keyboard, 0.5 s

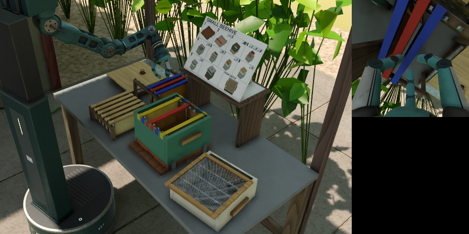R -53 1170 1916, 14 98 -17, -61 22 76, 36, tips 0 -26 153, 23 13 153, -23 13 153. Base. Camera 1360, 1 61 80, 100 -1 0

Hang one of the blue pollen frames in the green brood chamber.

> f18 x1
